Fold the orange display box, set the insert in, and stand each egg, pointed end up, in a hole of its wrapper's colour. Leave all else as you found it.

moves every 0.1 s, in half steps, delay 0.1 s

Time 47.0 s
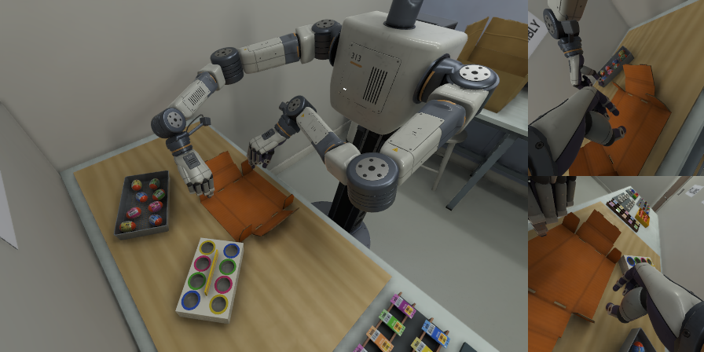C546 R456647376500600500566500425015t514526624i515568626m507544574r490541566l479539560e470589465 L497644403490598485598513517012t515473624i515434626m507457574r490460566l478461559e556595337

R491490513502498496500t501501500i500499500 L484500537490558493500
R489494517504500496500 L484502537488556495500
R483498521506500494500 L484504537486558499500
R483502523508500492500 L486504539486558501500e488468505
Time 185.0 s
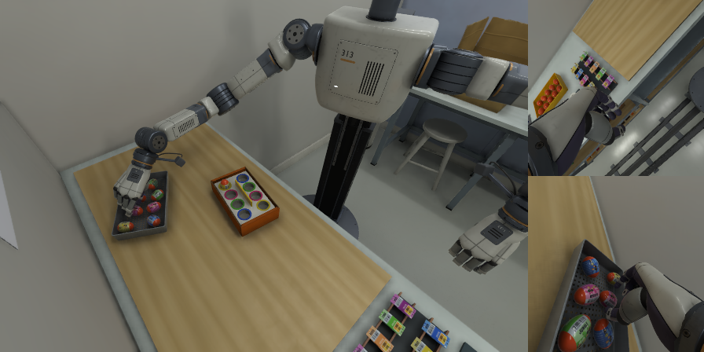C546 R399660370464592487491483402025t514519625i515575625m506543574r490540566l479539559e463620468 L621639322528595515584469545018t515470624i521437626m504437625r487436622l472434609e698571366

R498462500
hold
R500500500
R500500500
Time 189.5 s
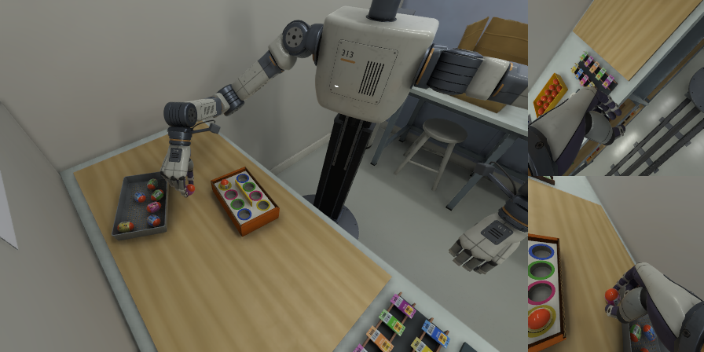C546 R446646377509599495484497401018t515523625i515567626m507544565r490542558l478541552e468626476 L621639322528595515584469545018t515470624i521437626m504437625r487436622l472434609e698571366

R589496519492506436500
R589500519492504438500
R579506515493504444500
R561514513493504456500
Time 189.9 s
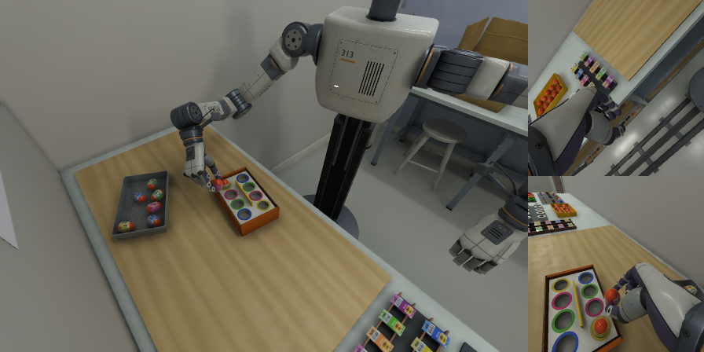C546 R466645381551585488479499402018t515523625i515567626m507544565r490542558l478541552e475633480 L621639322528595515584469545018t515470624i521437626m504437625r487436622l472434609e698571366

R536526506497502474500
R516536503499500488500
R504542500
R502542500
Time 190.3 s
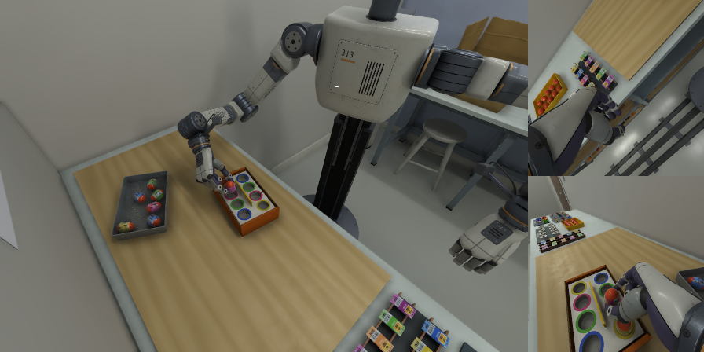C546 R473650382564575485478500403018t515523625i515567626m507544565r490542558l478541552e481638483 L621639322528595515584469545018t515470624i521437626m504437625r487436622l472434609e698571366

R500526500500500500500
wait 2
R500500500
Rt500507499i501494499
Rt500502500i500498500
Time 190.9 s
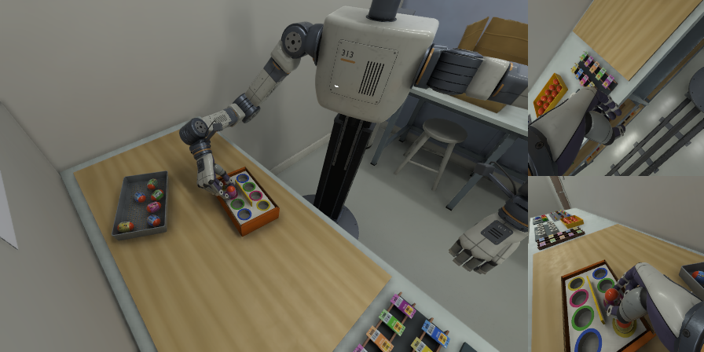C546 R474655382564575485478500403018t515523625i515567626m507544565r490542558l478541552e483639484 L621639322528595515584469545018t515470624i521437626m504437625r487436622l472434609e698571366

Rt500499500i500501500
Rt500497500i500503500
Rt500495500i500505500
Rt500493499i500509499m500499503r500500503l500498502
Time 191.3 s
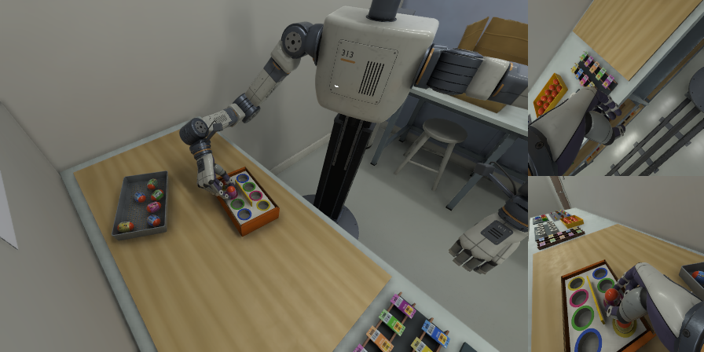C546 R474655382564575486478500403020t514522625i515569626m507544565r490542558l478541552e483639484 L621639322528595515584469545018t515470624i521437626m504437625r487436622l472434609e698571366

Rt500498499i500506499m500500506r500500504l501498503
Ri500503499m500500506r500499503l500499506
R500494500m500500506r500500502
R498470498i500499500r500500502
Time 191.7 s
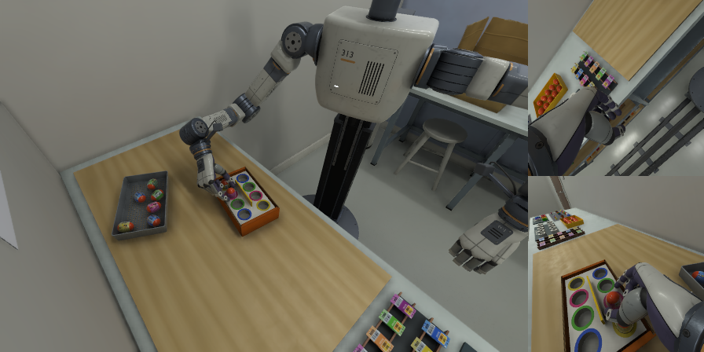C546 R474655382564575486478500403028t514517624i515576625m507544570r490542561l479539556e483639484 L621639322528595515584469545018t515470624i521437626m504437625r487436622l472434609e698571366

R492446496500502500500r500500503
R469446492500506500500l501500501
R445466483500510500500r500500502
R410490473500516500500r500500502
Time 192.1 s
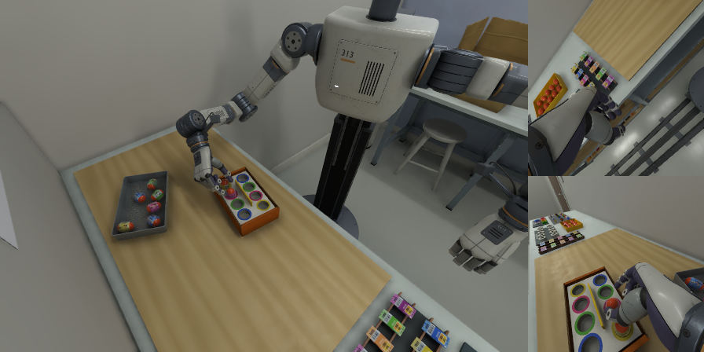C546 R471647381564575484476500403026t515518624i515575625m507544574r490541564l478539559e480637482 L621639322528595515584469545018t515470624i521437626m504437625r487436622l472434609e698571366

R386510467500522500500r500499501
R376518463500524500500r500499501
R376518463500524500500
R376518463500524502500
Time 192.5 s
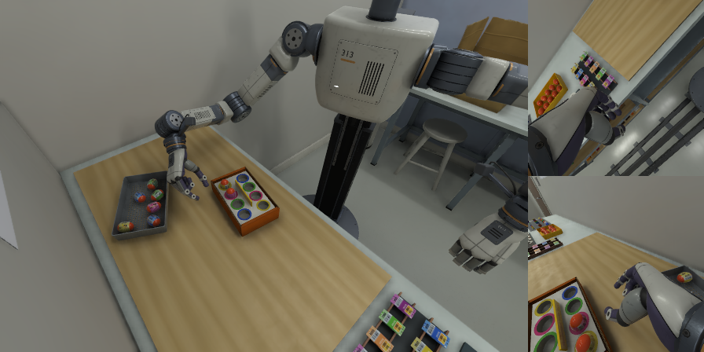C546 R450647375562575476463500407026t515518624i515575625m507544574r490541565l479539559e474633474 L621639322528595515584469545018t515470624i521437626m504437625r487436622l472434609e698571366

R376518463500524502500
R384518465500524502500
R400516468500522502500
R431512478500514502500
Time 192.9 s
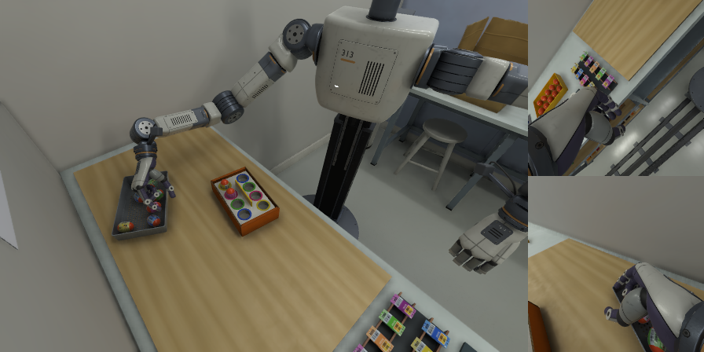C546 R424650367557575466448500414026t515518624i515575625m507544574r490540566l479539559e467625460 L621639322528595515584469545018t515470624i521437626m504437625r487436622l472434609e698571366

R459506486500508502500
R482504495
R494502498
hold
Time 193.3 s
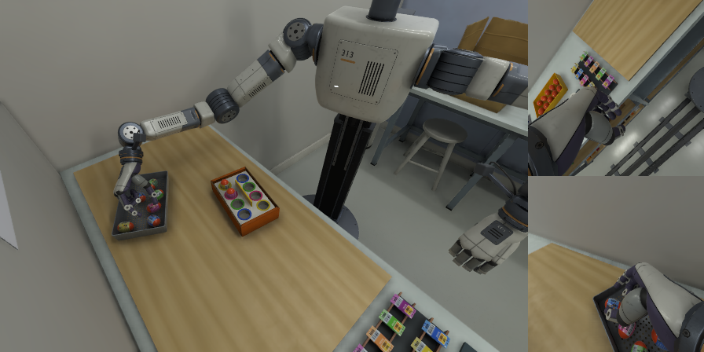C546 R414652363554575462442500418026t515518624i515575625m507544574r490540566l479539559e464619453 L621639322528595515584469545018t515470624i521437626m504437625r487436622l472434609e698571366

hold
R502526500
R500550500
R500566500
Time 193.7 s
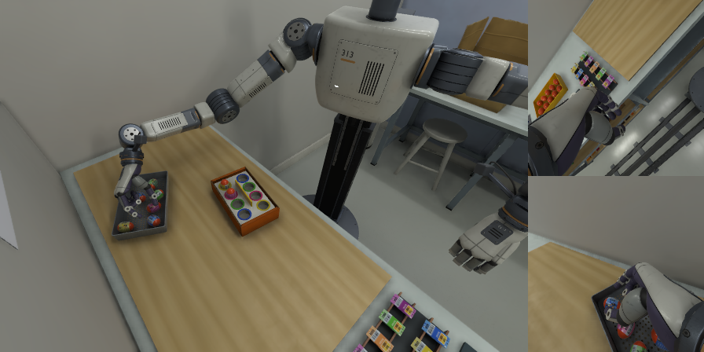C546 R414655364554575462442500418026t515518624i515575625m507544574r490540566l479539559e465619453 L621639322528595515584469545018t515470624i521437626m504437625r487436622l472434609e698571366

R500558498t500505500i500494500
R500538500t501501500i501499500
Rt501505500i501494500m500500499r500500499l500500499
Rt500508500i500495500m500500501r500500501l500499500
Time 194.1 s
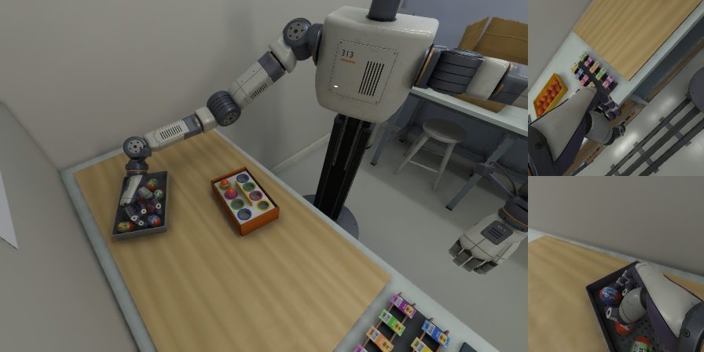C546 R413665364554575462442500418023t515521624i515572625m507544574r490540566l479539559e466620449 L621639322528595515584469545018t515470624i521437626m504437625r487436622l472434609e698571366

Ri500496500
Rt500503500i500496500r500500501l500500501
Rt500499500
Rt501503499i501493498m500500497r500500497l500501498
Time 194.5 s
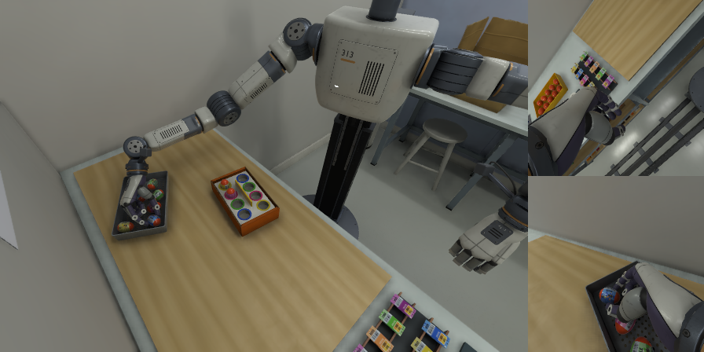C546 R414665364554575462442500418016t515526624i515569626m507543574r490540566l479539560e466620449 L621639322528595515584469545018t515470624i521437626m504437625r487436622l472434609e698571366

Rl501500497
Rt500507499i500494499m500500497r500500497l501500497
R500494500t500508499m500500497r500500497l501500498
R502464500m500500497r500500497l500500498
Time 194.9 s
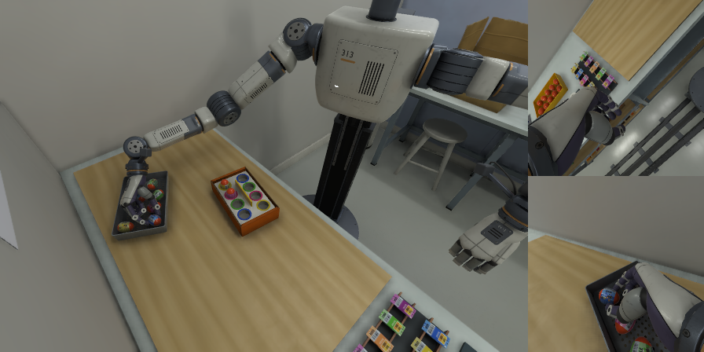C546 R414665364554575462442500418015t515525624i515567625m507544571r490540563l479539557e466620449 L621639322528595515584469545018t515470624i521437626m504437625r487436622l472434609e698571366

R504432500500500502500i501493499m500500497r500500497l500500498
R514426499497494510500i501492498m500500497r500500497l500500498
R530442500493484520500m500500497l500501498
R550464499490474531500m500500497r500501498
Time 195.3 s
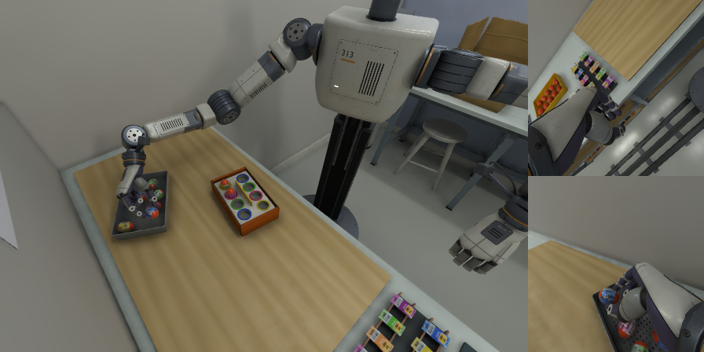C546 R415653363551577463445496417014t515526624i515567626m507544567r490540560l479539554e465621453 L621639322528595515584469545018t515470624i521437626m504437625r487436622l472434609e698571366

R562482498486468541500
R570492500485464545500t500508498m500501498l500501499
R574492500485462547500r499501499
R574492500485462547500
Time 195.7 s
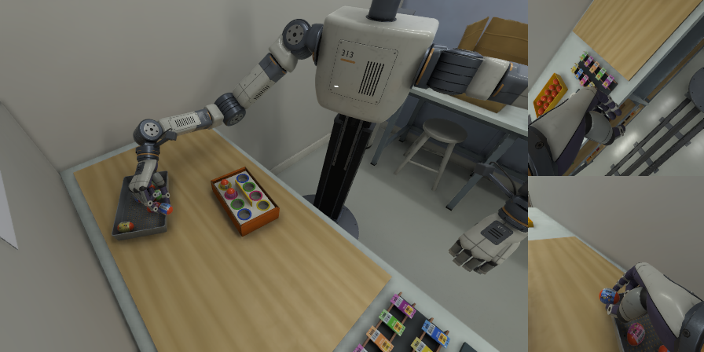C546 R428649363535587465470475408015t515526624i515566625m507544565r490541558l478541553e469628461 L621639322528595515584469545018t515470624i521437626m504437625r487436622l472434609e698571366

R574494500485462547500
R574496502485462547500
R574496502483462547500
R572496502485462545500
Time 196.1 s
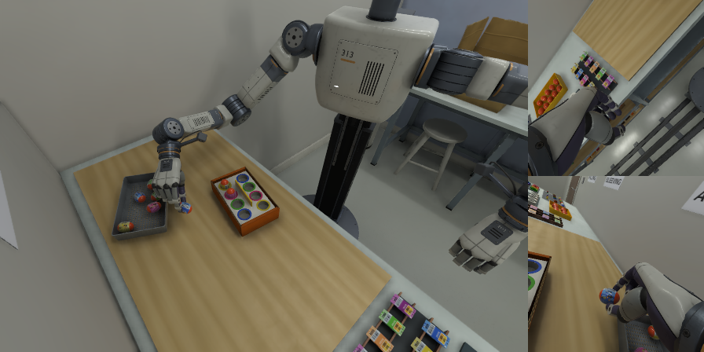C546 R443648363513591462507461408015t515526624i515566625m507545564r490542558l478541553e474633469 L621639322528595515584469545018t515470624i521437626m504437625r487436622l472434609e698571366

R572496502485462547500
R572496502485462547500
R572498502485462547500
R572498502485462547500
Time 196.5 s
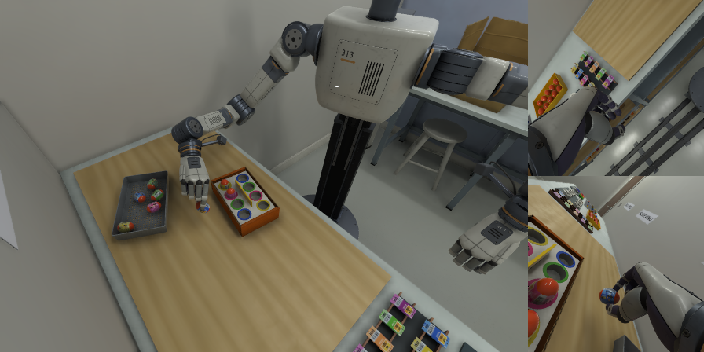C546 R457647363493588452545460420015t515526624i515566625m507545564r490542558l478541553e478636475 L621639322528595515584469545018t515470624i521437626m504437625r487436622l472434609e698571366

R570498504485462547500
R570498504485462545500
R570498502485462547500
R570500502485462547500
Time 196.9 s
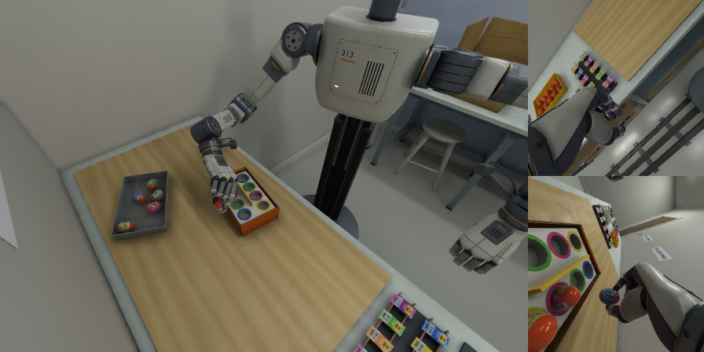C546 R471646364480577439576473441015t515526624i515566625m507545564r490542558l478541553e480637480 L621639322528595515584469545018t515470624i521437626m504437625r487436622l472434609e698571366

R568502502485462545500
R558508503488468539500
R544514503490474533500
R526526502493484518500
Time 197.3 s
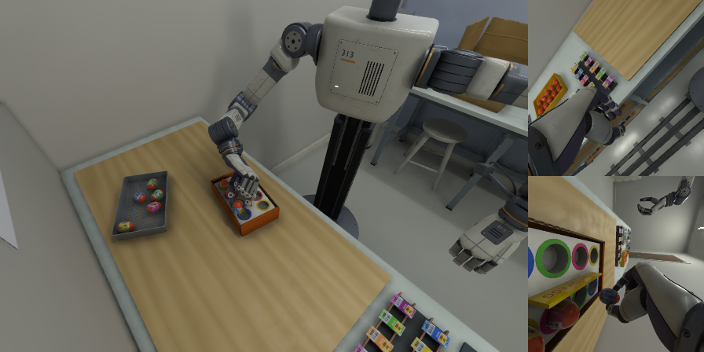C546 R484647364474563427593495463015t515526624i515566625m507545564r490542558l478541553e480637483 L621639322528595515584469545018t515470624i521437626m504437625r487436622l472434609e698571366

R512536501496494508500
R504542500
R500540498e516510503
R498526500e512508499
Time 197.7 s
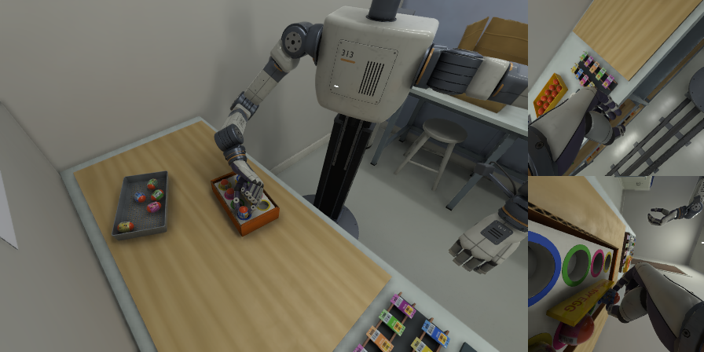C546 R487654364474559424595500468015t515526624i515566625m507545564r490542558l478541553e482638485 L621639322528595515584469545018t515470624i521437626m504437625r487436622l472434609e698571366

hold
hold
hold
hold
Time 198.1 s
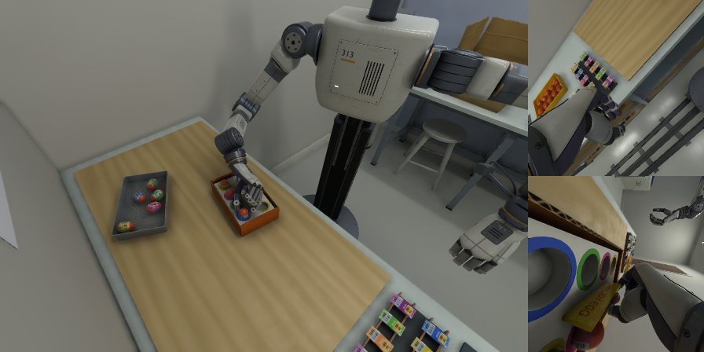C546 R487656364474559424595500468015t514526624i515567625m507545564r490542558l478541553e484639485 L621639322528595515584469545018t515470624i521437626m504437625r487436622l472434609e698571366

hold
hold
Rt501505499i501494499
Rt500502500i500498500
Rt500499500i500501500
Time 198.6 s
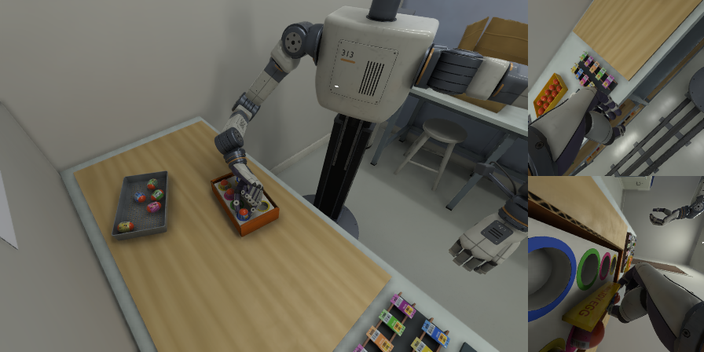C546 R487656364474559424595500468015t514526624i515567625m507545564r490542558l478541553e484639485 L621639322528595515584469545018t515470624i521437626m504437625r487436622l472434609e698571366

Rt500497500i500503500
Rt500495500i500505500
Rt501493500i501507500m500499504r500500502l500498502
Rt501495500m500500506l500499504
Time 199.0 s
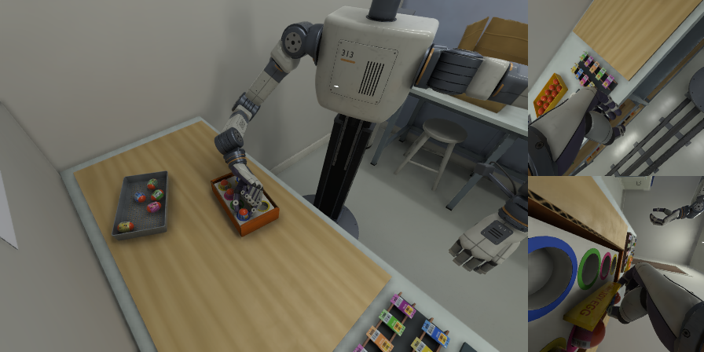C546 R487656364474560424595500467019t514523624i515570626m507545564r490542558l478541553e484639485 L621639322528595515584469545018t515470624i521437626m504437625r487436622l472434609e698571366

Ri500502500m499500506r500499506
Rm499500506l501500502
Rr500499505l501500502
R500496500m500500502r500500502
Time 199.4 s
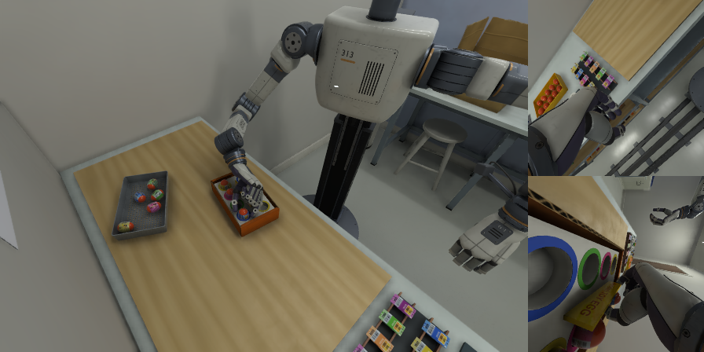C546 R487656364474560424595500467026t515519624i515575626m506544571r490541563l478540556e484639485 L621639322528595515584469545018t515470624i521437626m504437625r487436622l472434609e698571366

R500470500m500500502r500500502l500500502
R494446498500502498500
R470446498500508496500
R442462495498516494500l500499501
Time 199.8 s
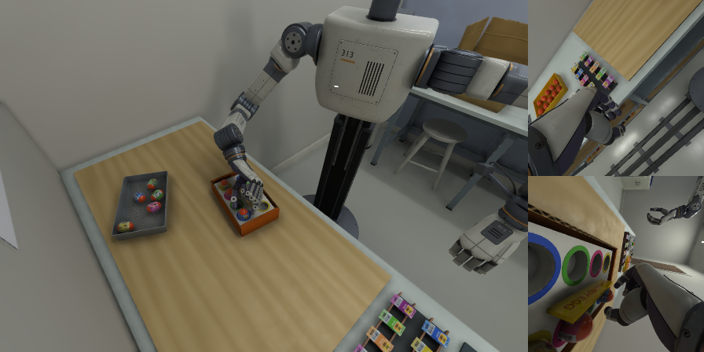C546 R486650364474560424594499467026t515519624i515575626m506544574r490540566l478540558e482638484 L621639322528595515584469545018t515470624i521437626m504437625r487436622l472434609e698571366

R409486493495528490500
R387502490493536486500e506504496
R375510489493540486500l501500500e509508489
R373512487491540486500
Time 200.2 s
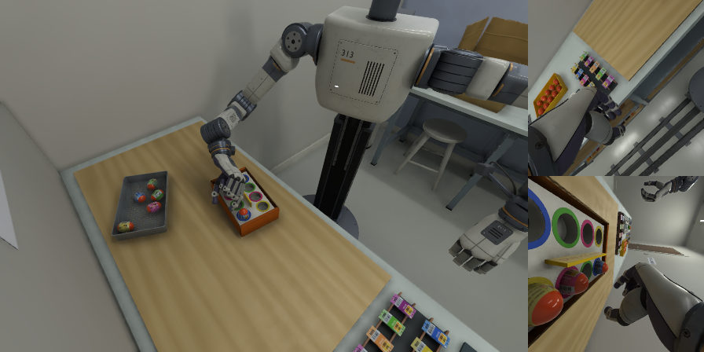C546 R469646362465560428587492451026t515519624i515575626m506544574r490540566l478539559e480637484 L621639322528595515584469545018t515470624i521437626m504437625r487436622l472434609e698571366

R371512487491540486500
R371512487493540486500
R373510489493540486500
R371510487493540486500
